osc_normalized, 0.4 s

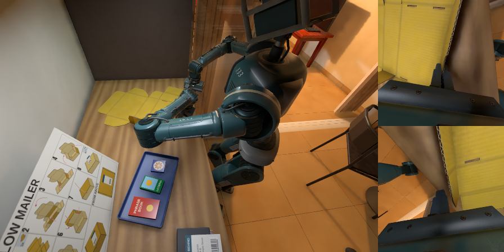R 365 -174 35, 0 0 -100, 99 12 0, 0. L 373 25 44, 35 -17 -92, -93 -11 -34, 3. Base. Camera 84 661 743, 22 -63 -74, -92 -39 6

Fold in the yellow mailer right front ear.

[0.355, 0.083, -0.003, 0.000, 0.000, 0.000, 0.99, 0.000, 0.000, 0.000, 0.000, 0.000, 0.000, 0.94, 0.000, 0.000, 0.000]
